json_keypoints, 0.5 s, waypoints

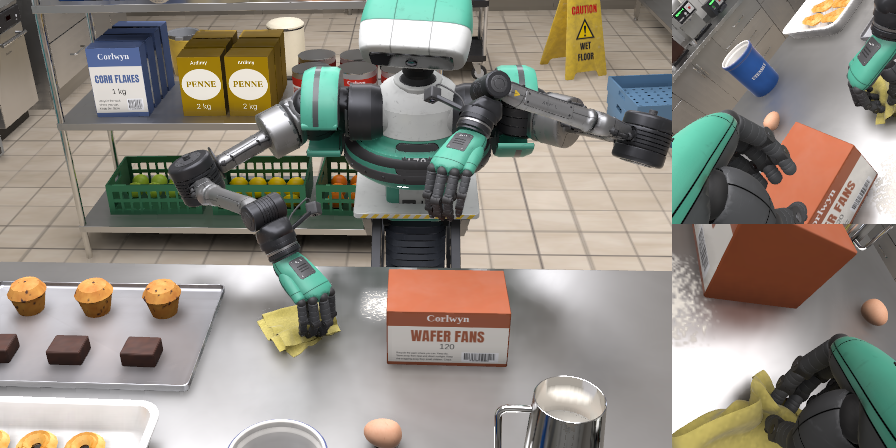R 530 -178 20, 0 -1 -100, 65 76 -1, 8, tips 16 37 123, 21 59 125, 4 59 125, -13 55 122, -28 57 110. L 455 41 215, 11 -8 -99, -85 50 -14, 24, tips 15 -27 124, 21 -66 125, 4 -67 125, -13 -67 122, -28 -69 109. Camera 1702 -12 872, -87 -9 -48, -8 100 -4
{"right": {"points": [530.1, -177.3, 139.6, 521.2, -188.8, 19.7, 539.0, -167.9, 19.5], "thumb": [15.9, 36.6, 123.4], "index": [21.0, 58.8, 124.7], "middle": [4.1, 59.4, 124.6], "ring": [-12.6, 55.4, 121.9], "little": [-27.6, 57.2, 109.6]}, "left": {"points": [441.1, 50.2, 334.2, 435.9, 52.1, 212.3, 473.6, 29.7, 218.5], "thumb": [15.1, -27.0, 124.1], "index": [21.3, -66.1, 124.9], "middle": [3.5, -66.5, 125.0], "ring": [-12.5, -66.9, 121.7], "little": [-27.9, -69.2, 109.4]}}

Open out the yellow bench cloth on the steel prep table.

{"right": {"points": [529.2, -178.0, 170.9, 523.2, -186.6, 51.0, 536.2, -171.3, 50.9], "thumb": [15.7, 41.0, 121.4], "index": [20.9, 56.0, 123.8], "middle": [4.0, 56.3, 124.2], "ring": [-12.6, 55.1, 121.9], "little": [-27.6, 57.1, 109.6]}, "left": {"points": [441.0, 50.1, 334.6, 435.8, 52.1, 212.7, 473.7, 29.8, 218.8], "ring": [-12.5, -67.3, 122.0], "little": [-27.9, -69.3, 109.3]}}
